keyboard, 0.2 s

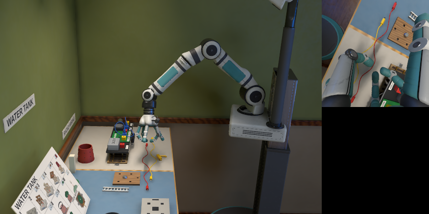R -51 776 1647, -1 93 -37, -91 15 40, 23, tips 0 -20 133, 112 -37 129, 11 16 132, -11 16 133, -113 -36 129. Base. Camera 902, 1 33 94, 100 -3 0

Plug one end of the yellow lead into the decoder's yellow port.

> d11 f6 s51 i8 q9
